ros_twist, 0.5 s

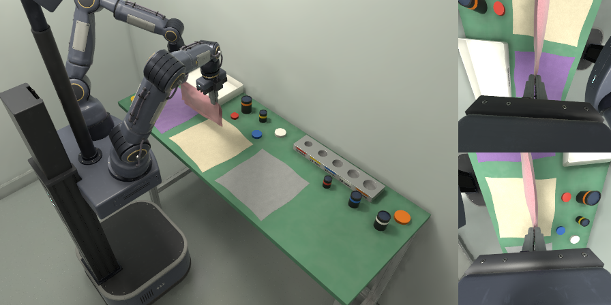R 435 -190 1046, 7 0 -100, 100 2 7, 2. L 431 8 1045, 6 0 -100, -100 -2 -6, 2. Base. Camera -301 -1152 2002, 45 54 -72, 75 -66 -2

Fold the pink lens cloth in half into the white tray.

right_twist: {linear: {x: 0.045, y: 0.142, z: 0.014}, angular: {x: 0.00, y: -0.09, z: 0.02}}
right_gripper: {position: 0.000}
left_twist: {linear: {x: 0.043, y: 0.141, z: 0.014}, angular: {x: 0.00, y: -0.11, z: 0.01}}
left_gripper: {position: 0.000}
cmd_vel: {linear: {x: 0.000, y: 0.000}, angular: {z: 0.000}}
